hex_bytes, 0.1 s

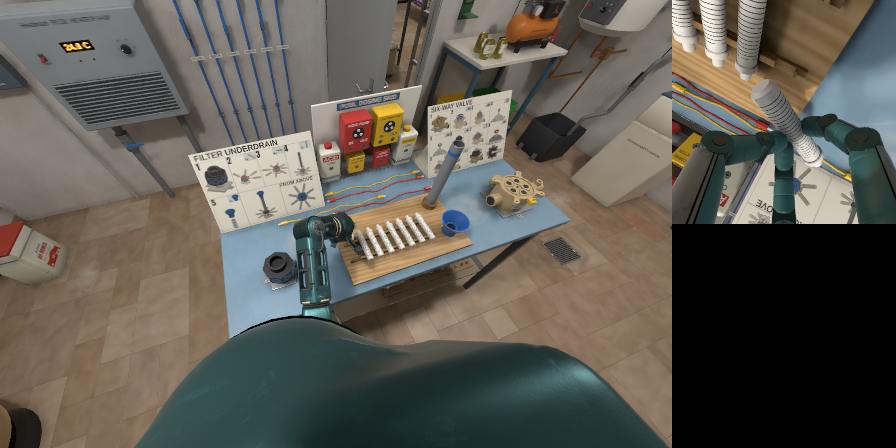R 11 696 463, 4 86 51, -98 13 -16, 10, tips 0 -6 145, 23 13 153, -7 4 148. Base. Head -26 55. Camera 1639, 0 82 57, 100 0 0

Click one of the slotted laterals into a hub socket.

7F88377FA7957F0747DD6800800800800800800800800800800800800800800
